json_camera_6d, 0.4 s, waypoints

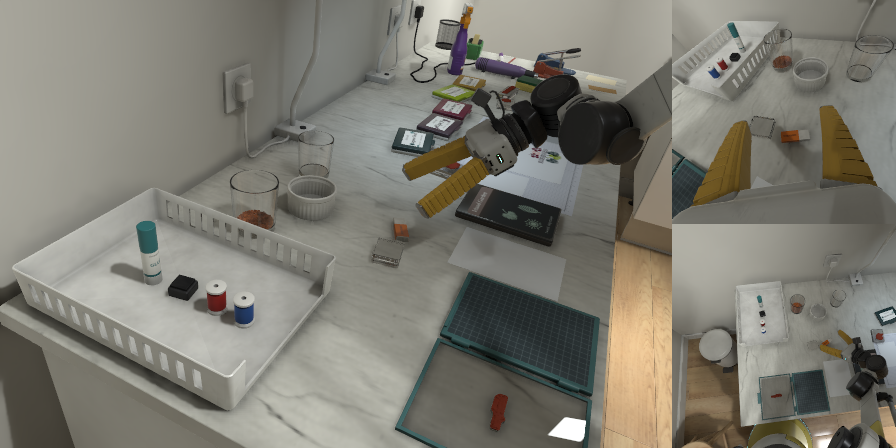R 129 -55 858, -83 49 26, -7 -56 83, 99. Camera 509, 9 -83 -55
{"arm": {"position": [0.129, -0.055, 0.858], "rotation": [-0.547, -0.671, -0.500, -0.073, -0.556, 0.828], "gripper": 0.099}}

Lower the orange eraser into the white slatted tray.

{"arm": {"position": [0.145, -0.045, 0.879], "rotation": [-0.529, -0.673, -0.517, -0.099, -0.557, 0.825], "gripper": 0.099}}
